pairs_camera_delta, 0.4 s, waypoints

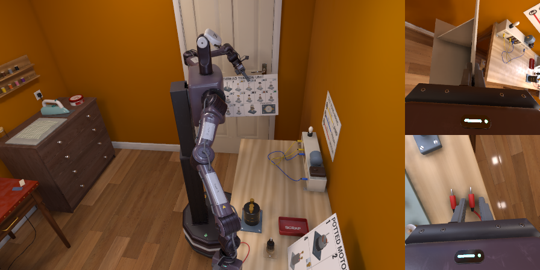R 91 592 1042, -5 95 31, -88 -19 43, 26. L 342 -411 1947, 56 83 0, -13 9 -99, 3. Base. Camera 1095, -11 -82 -56

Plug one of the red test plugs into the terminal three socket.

R: position x=+0 y=+0 z=+0 rotation rx=+0.0 ry=+0.0 rz=+0.0 grip=-26 | L: position x=+0 y=-1 z=-1 rotation rx=-0.3 ry=+0.1 rz=+0.0 grip=-3 | base forward=+0 left=+0 turn_left=+0.0
